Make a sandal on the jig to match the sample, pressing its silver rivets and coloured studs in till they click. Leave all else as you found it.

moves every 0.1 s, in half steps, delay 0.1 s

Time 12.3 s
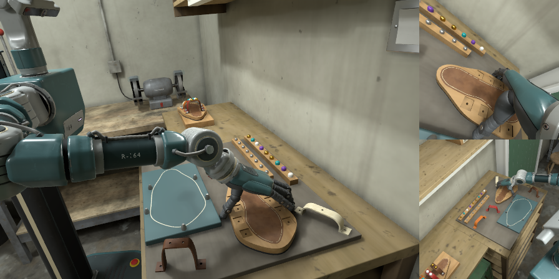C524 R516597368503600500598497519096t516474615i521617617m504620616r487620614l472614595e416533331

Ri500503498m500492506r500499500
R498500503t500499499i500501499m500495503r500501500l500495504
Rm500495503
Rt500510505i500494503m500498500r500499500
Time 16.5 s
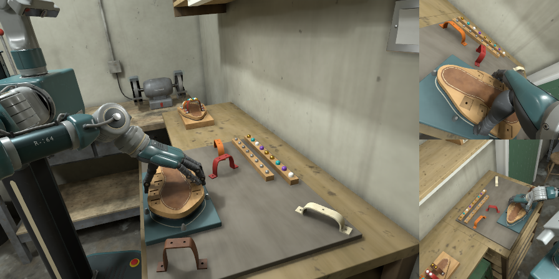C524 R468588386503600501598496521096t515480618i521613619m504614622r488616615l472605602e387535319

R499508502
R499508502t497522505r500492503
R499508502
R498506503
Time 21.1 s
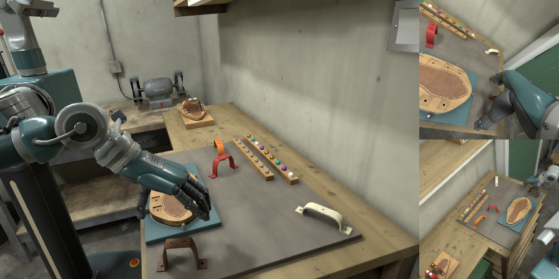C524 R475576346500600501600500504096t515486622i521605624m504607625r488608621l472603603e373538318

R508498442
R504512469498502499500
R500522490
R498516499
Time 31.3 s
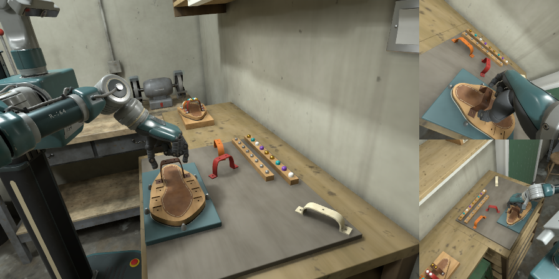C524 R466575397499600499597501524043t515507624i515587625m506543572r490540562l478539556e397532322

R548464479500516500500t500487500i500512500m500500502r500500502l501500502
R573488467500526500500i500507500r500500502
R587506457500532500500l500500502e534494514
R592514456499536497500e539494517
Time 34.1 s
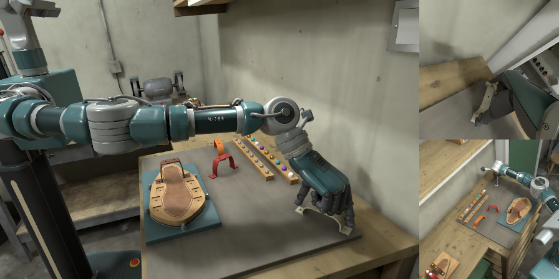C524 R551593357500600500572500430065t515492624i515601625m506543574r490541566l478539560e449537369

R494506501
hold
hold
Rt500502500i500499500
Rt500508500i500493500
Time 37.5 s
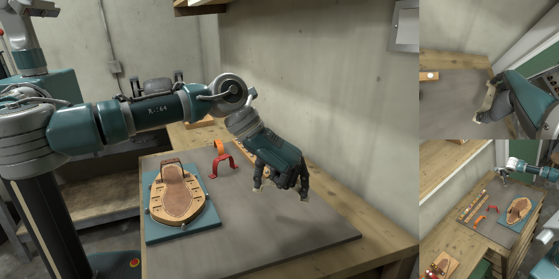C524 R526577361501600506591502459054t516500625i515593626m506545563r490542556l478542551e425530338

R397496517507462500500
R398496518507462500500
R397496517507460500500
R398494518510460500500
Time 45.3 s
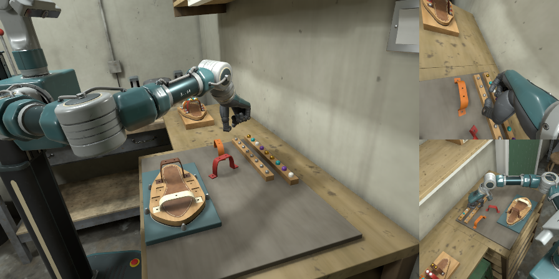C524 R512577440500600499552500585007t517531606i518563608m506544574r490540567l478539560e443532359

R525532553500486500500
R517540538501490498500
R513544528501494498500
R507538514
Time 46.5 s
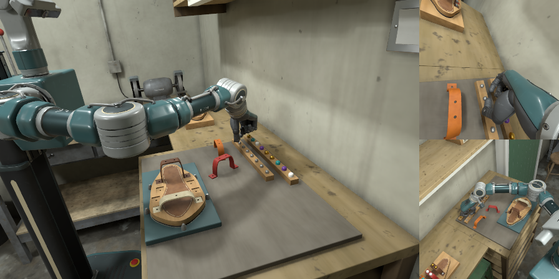C524 R518592451500600500543500590007t517531606i518563608m506544574r490540566l478539560e450541373

R497516501
R499510502
hold
hold
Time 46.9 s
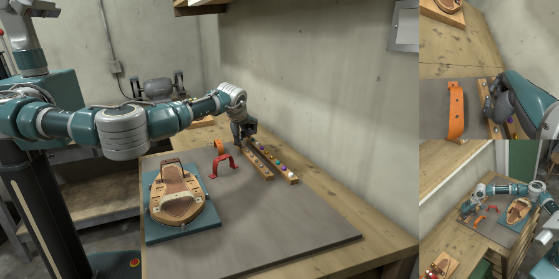C524 R518595451500600500543500590007t517531606i518563608m506544574r490540566l478539560e450542373

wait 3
R496502502
R496506502
R499510502
R499510502
R497498501
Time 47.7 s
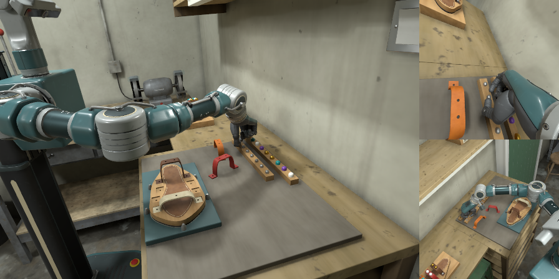C524 R518596451500600500543500590007t517531606i518562607m506544574r490540566l478539560e450543373

R497498501
hold
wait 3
Rt500501500i499499500
R497496501t500505500i500495500
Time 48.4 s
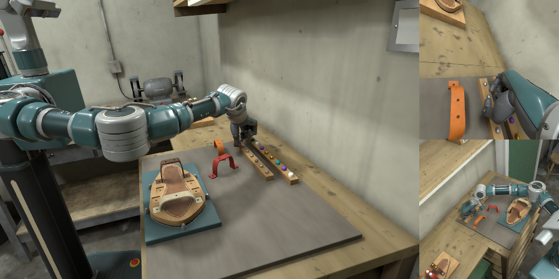C524 R518596451500600500543500590007t517531606i518563607m506544574r490540566l478539560e450543373

hold
R499498502500498500500i500495500
R498500503t500497500i500495500
Ri500495500
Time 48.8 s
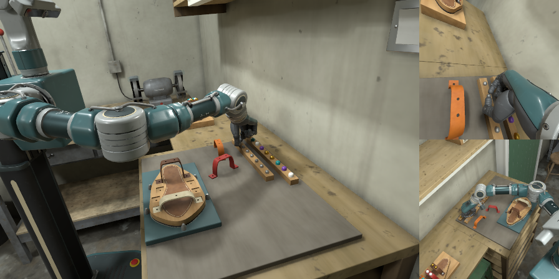C524 R518595451500600500542500591001t517535607i518557608m506544574r490540566l478539560e450543373

R498496503t500499500i500500499
R499494502t500503499i500499499m500500498r500500499l501500498
R497490501t501505499i501498499m500500497r500500497l501500497
R496488502t501504498m500500497
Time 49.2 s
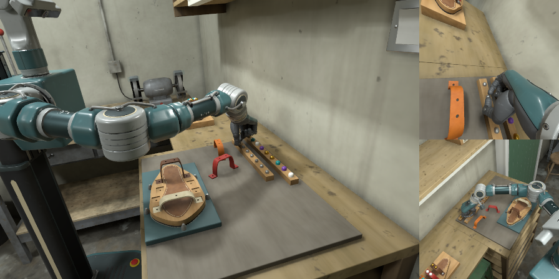C524 R518595451500600500542500591001t517534606i519555607m506544573r490540565l479539559e450543373

R496482502i500497498m500500497r500500497l500500497
R499478502t500504498i500496498m500500497r500500497
R497468501m500500497l500500498
R494458498m500500497r500500497l501501498
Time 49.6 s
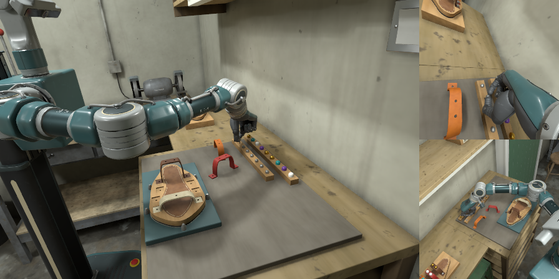C524 R518591451500600500542500591000t518534606i519555608m506544569r490540561l479539556e450542373

R479452481499492502500m500500497l501501498
R462456460499482504500m500500497r500501498l500501498
R447472435500474507500t500505498i501495497m500500497l500501498e477494445
R434490419500466510500m500501498r500501498
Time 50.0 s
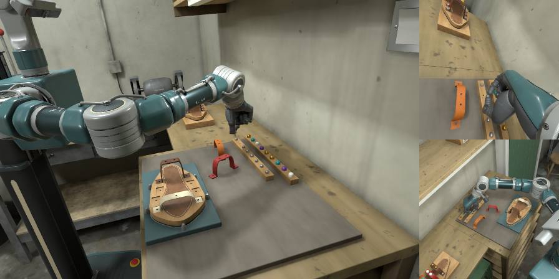C524 R512581445498600500534501594000t518534606i519555608m507544565r490540559l479541553e449538368

R427498415502462511500t500506498i501494497m500501498
R426502416501462513500t500506497r500501499l500501499
R426502416499462512500r499501499
R427502415499462512500e460502449
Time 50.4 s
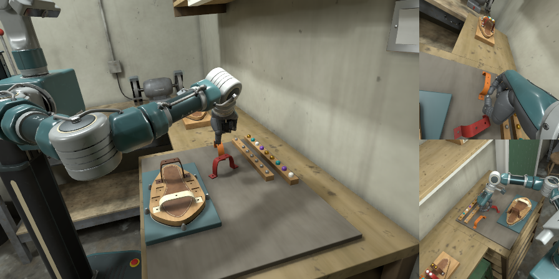C524 R497581426490600499507502600001t517534607i519555608m507545563r490541557l478542552e441540354

R427502415501464513500
R428500417501464513500r500501499
R436504427499472509500
R448512441498482506500
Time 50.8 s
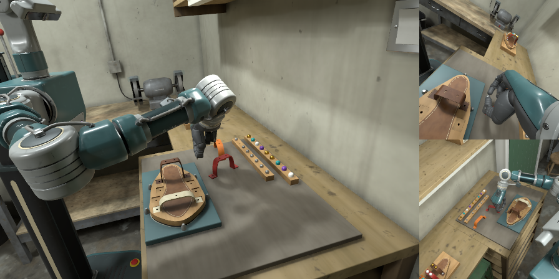C524 R481581407484599497481500598001t517534607i519555608m507545563r490542556l478542551e432541343

R470522465499490504500
R486528488
R496520499
hold
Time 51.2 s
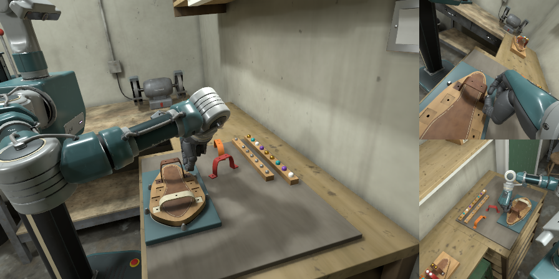C524 R476586400482598495475500597001t517534607i519555608m507545563r490543556l478542551e426544339

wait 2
R497500501
R496504499
R494508501
R496508502
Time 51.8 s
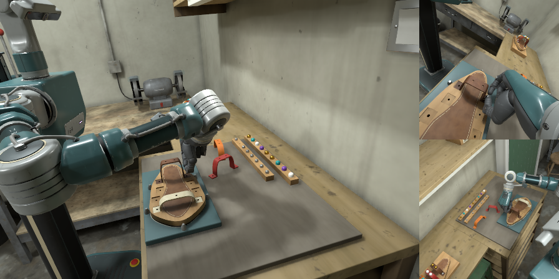C524 R476587400482598495475500597001t517534607i519555608m507545563r490543556l478542551e426544338

R498508503
R499508502
R499506502
R499506502
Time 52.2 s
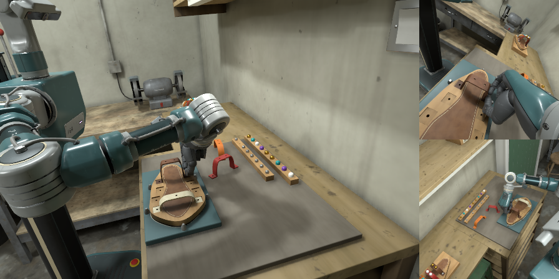C524 R475589400482598495475500597001t517534607i519555608m507545563r490543556l478542551e426545338

R496506502
hold
R499500502
hold
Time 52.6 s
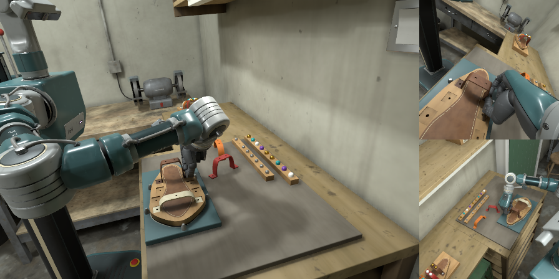C524 R475590400482598495475500597001t517534607i519555608m507545563r490543556l478542551e426546338

hold
R496502502503500488500t501514492i503488492m500500501r500500501l500499501
R493504503506500477500t503523485i505480485m500499502r500500502
R491504499507500476500t504527481i506477481m500500501r500500501
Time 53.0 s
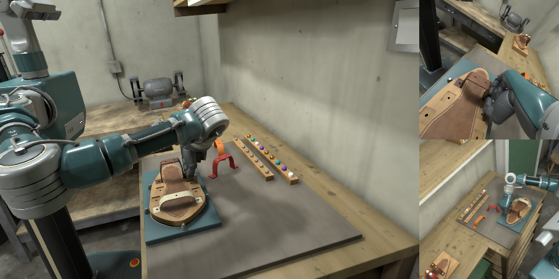C524 R476590400485599496475500597000t517534607i519555608m507545563r490543556l478542551e425546337

R491506499506500477500t504527480i506476480
R493514500503500485500t504528479i506475479r500500499l501500499
R494522501t505528479i507475478m500500499
R497530501i507474478r500501499l500501499
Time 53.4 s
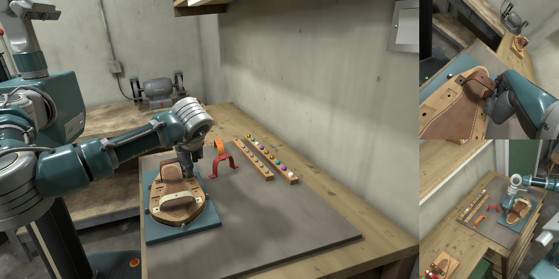C524 R475590400501600500475500597000t517535607i519555608m507545564r490542557l478541552e418546333

R496536499t506529478
R494530498
R493530500
hold
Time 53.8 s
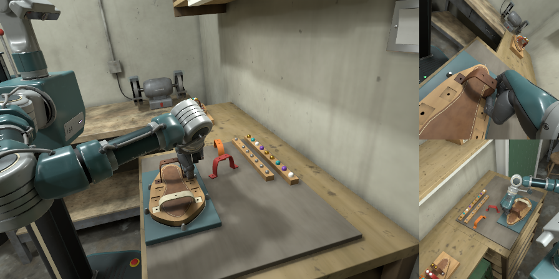C524 R476591400502600501475500597000t516536606i519556607m507545563r490543556l478542551e419547333

hold
R493514500t503516491i503485492
R493500500t500500501i500499500
R493496500t500499500i500501500
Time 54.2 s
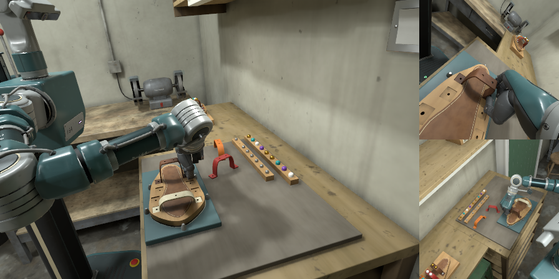C524 R476591400501600501475500597000t516536606i519555607m507545563r490543556l478542551e419547333

R493490500t500498500i500502500
R494476501t500497500i500503500e498488499
R498464503t500496500i499504500m500500501r500499501l500500501e503482499
R503458509t501498500i499504500m500499505r500500503l500500503
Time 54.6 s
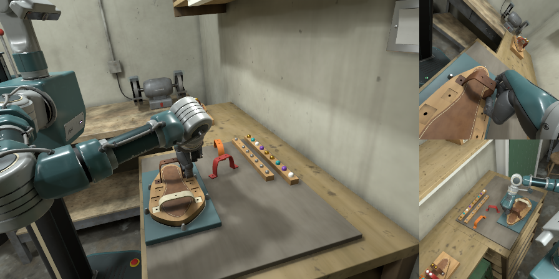C524 R475589400501600500475500597002t515534606i519557607m507545563r490543556l478542551e418546333

R512456515499502502500i499503500m500498507r500498506l501498505
R533468534500512500500t502500500m500499507r500499503l501497504
R552488555500522500500m500500506r500497504l501498503
R564498565500530500500m500500502r500498503l501499503
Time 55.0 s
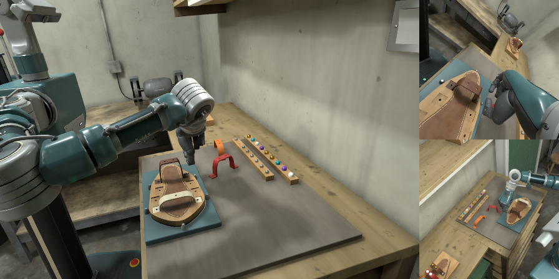C524 R479581404501600500478500598005t517532606i518562607m507543570r490541561l478540556e422543335

R570500571500534500500i500501500m500500502r500499504l500500502
R572500573500536500500m500501501r500500502l500500502
R572500573501536498500r500501502e547488551
R572500573499536497500
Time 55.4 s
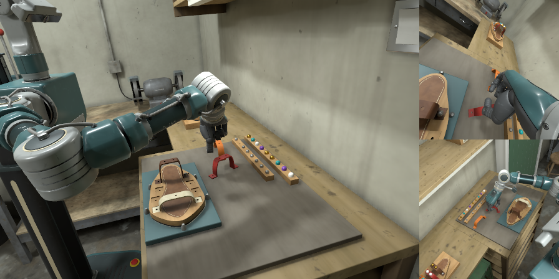C524 R494581418499600500502500600006t518532606i518563607m507543573r490540565l478539558e434543346

R572500573499536497500
R572504573501536498500
R569504569501534498500m500500501
R556518557499526497500
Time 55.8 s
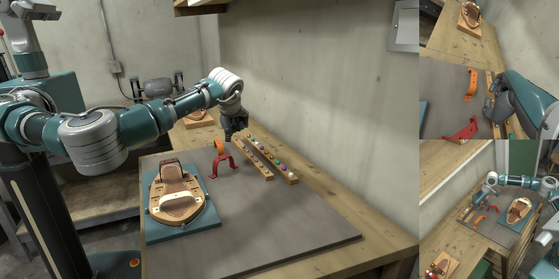C524 R510581434500600500529500596006t518532606i518563607m507544574r490540566l478539559e444540359

R540534541499516497500
R520540521499508497500
R506536506e503512507
R499522502500502500500
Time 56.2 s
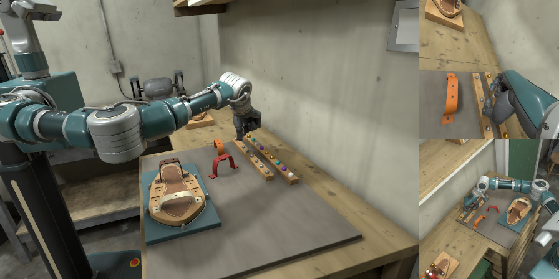C524 R520587443500600500541500591006t518532606i518563607m507544574r490540566l478539559e449542369

hold
hold
R496498502
hold
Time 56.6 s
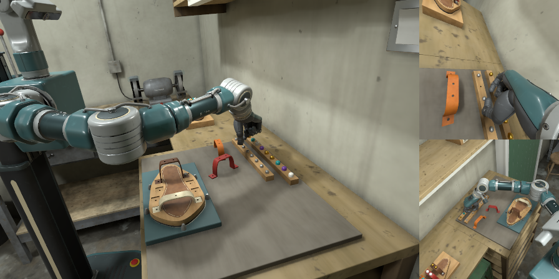C524 R520590443500600500542500591006t518532606i518563607m507544574r490540566l478539559e449542369

Re502496504
R499504502
R498514503
R496522502
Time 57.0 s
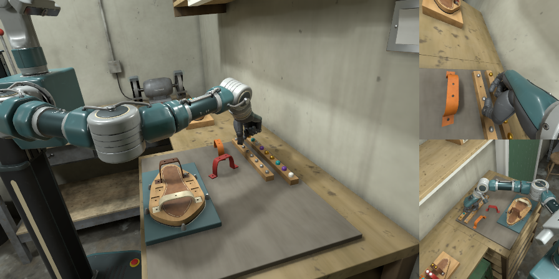C524 R520591443500600500542500591006t518532606i518563607m507544574r490540566l478539559e449541369

R497518501
R497514501
R497508501
R499504502
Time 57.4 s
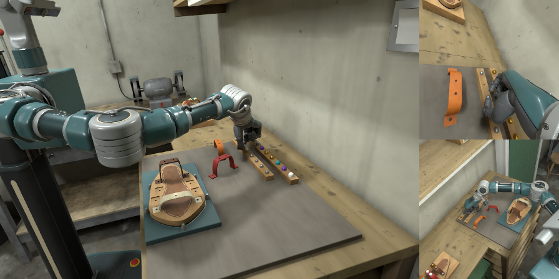C524 R520595443500600500542500591006t518532606i518563607m507544574r490540566l478539559e449544369

hold
hold
R496498502
hold
Rt500502500i500498500
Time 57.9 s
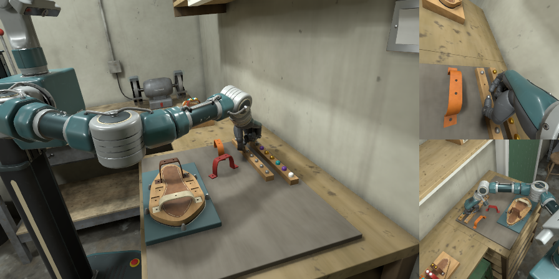C524 R520595443500600500542500591006t518532606i518563607m507544574r490540566l478539559e449544369

Rt500505500i500496500
hold
Rt500501500i501496500
Rt500497500i500496501
Rt500497500i500496501
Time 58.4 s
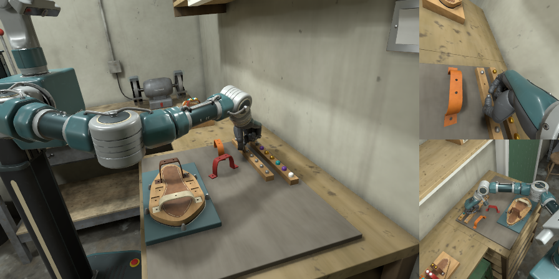C524 R520595443500600500542500591001t517535607i518559607m507544574r490540566l478539559e449544369

Ri500495500
R497496501i501495499
R497494501t500503499i500498498m500500499r500500499
R497490501t501506498i501496497m500500497r500500497l501501498
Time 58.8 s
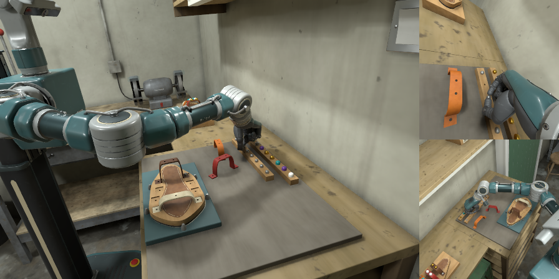C524 R520595443500600500542500591002t517532607i519554608m507544574r490540566l478539559e449544369

R498488503t501507497
R498484503i501494497m500500497r500500497l501500497
R498478503t500506497m500500497r500500497l500500498
R496470502i501493496m500500497r500500497l500500498
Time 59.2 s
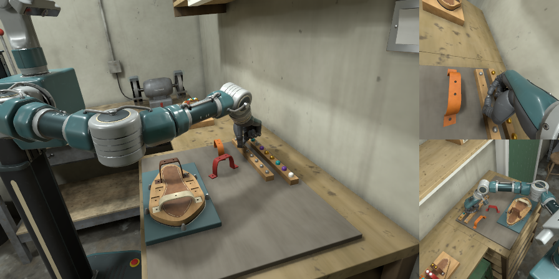C524 R520593443500600500542500591001t518534607i519555609m507544571r490540563l479540557e449543369

R496462499500498500500m500500497r500500497l500500498e502480501
R490450486500494500500e498474492
R482442469501490503500m500500497r500501497l500501498
R469454445501482506500
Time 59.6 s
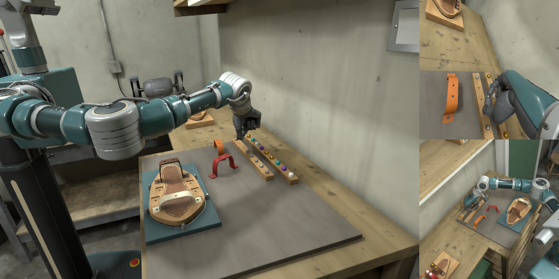C524 R519585442500600500540500591001t518534607i519555609m507544568r490540560l479540554e448539368

R459472424500476507500m500500497l500501498
R453494413500474507500m500500497r499501498l500501498
R452502410502472508500e469506450
R452506410500472510500
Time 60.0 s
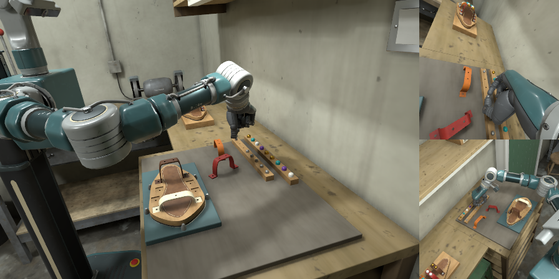C524 R511578426496600500525501597001t518534607i519555609m507544564r490541557l478541552e443538358

R453504413499472509500
R453506413499472509500
R452508410500472510500
R452506410500472510500
